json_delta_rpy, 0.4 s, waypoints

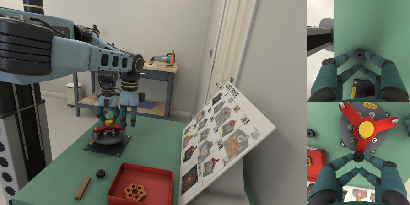R 440 -28 97, 0 0 -100, -30 95 0, 20, tips 18 -18 130, 19 18 130, -19 6 127, -19 -6 127. L 292 102 17, 0 0 -100, 98 22 0, 20, tips 19 19 131, 19 -17 131, -19 -6 128, -19 7 128. Base. Camera 647 -584 403, -20 92 -34, 97 24 9

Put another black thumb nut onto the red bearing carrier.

{"right": {"position": {"x": -7.0, "y": 8.4, "z": 0.8}, "rotation": {"roll": 0.0, "pitch": 0.1, "yaw": 32.8}, "grip": 0.26, "thumb": {"thumb_x": -0.4, "thumb_y": -4.2, "thumb_z": 0.1}, "index": {"index_x": 0.0, "index_y": 3.4, "index_z": 0.1}, "middle": {"middle_x": 0.0, "middle_y": 5.8, "middle_z": 0.5}, "ring": {"ring_x": 0.0, "ring_y": -5.8, "ring_z": 0.5}}, "left": {"position": {"x": -0.5, "y": 0.0, "z": 0.3}, "grip": 0.05, "thumb": {"thumb_x": 0.0, "thumb_y": -9.3, "thumb_z": -2.7}, "index": {"index_x": 0.0, "index_y": 15.6, "index_z": -5.8}, "middle": {"middle_x": 0.0, "middle_y": 3.2, "middle_z": -1.6}, "ring": {"ring_x": 0.0, "ring_y": -3.9, "ring_z": -1.8}}, "base": {"forward": 0.5, "left": -0.2, "turn_left": 0.0}}
